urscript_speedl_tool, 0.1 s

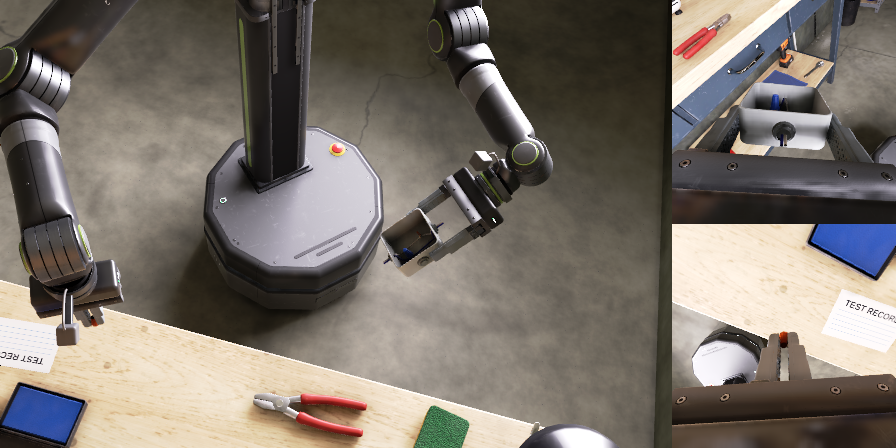R -289 1016 414, 0 100 -1, -97 -1 -25, 7. L 226 1072 602, -77 50 -41, -32 25 91, 85. Camera 1117, 6 87 50, 100 -7 0

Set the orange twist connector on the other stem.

speedl(in_tool([-0.001, 0.002, -0.010, 0.00, 0.00, 0.00]), a=5) # right
rq_move(254) # right
speedl(in_tool([0.000, 0.000, 0.000, 0.00, 0.00, 0.00]), a=5) # left
rq_move(82) # left
